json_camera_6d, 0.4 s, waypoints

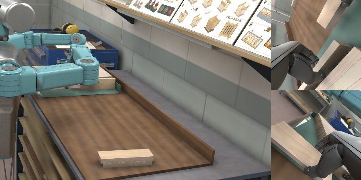R -342 -33 2017, -14 92 37, -42 -40 82, 51, tips 15 14 125, 20 80 125, 3 80 125. L -219 -47 2144, 19 81 56, -45 -44 78, 17, tips 16 -27 124, 21 -59 126, 3 -60 126. Base. Camera 696, 10 -95 -31
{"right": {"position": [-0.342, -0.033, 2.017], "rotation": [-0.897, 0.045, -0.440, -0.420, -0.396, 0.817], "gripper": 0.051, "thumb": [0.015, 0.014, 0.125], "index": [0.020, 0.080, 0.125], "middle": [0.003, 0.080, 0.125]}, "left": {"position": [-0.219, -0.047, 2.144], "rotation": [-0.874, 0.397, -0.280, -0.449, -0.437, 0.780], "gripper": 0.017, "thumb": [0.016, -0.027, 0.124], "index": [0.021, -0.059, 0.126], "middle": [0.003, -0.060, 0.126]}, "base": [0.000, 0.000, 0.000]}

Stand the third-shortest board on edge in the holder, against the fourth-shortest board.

{"right": {"position": [-0.277, -0.061, 1.956], "rotation": [-0.857, 0.047, -0.513, -0.421, -0.638, 0.645], "gripper": 0.037, "thumb": [0.017, 0.054, 0.113], "index": [0.020, 0.053, 0.119], "middle": [0.004, 0.065, 0.121]}, "left": {"position": [-0.214, -0.053, 2.137], "rotation": [-0.875, 0.388, -0.289, -0.483, -0.662, 0.573], "gripper": 0.058, "thumb": [0.015, -0.007, 0.124], "index": [0.022, -0.083, 0.126], "middle": [0.004, -0.084, 0.126]}, "base": [0.000, 0.000, 0.000]}
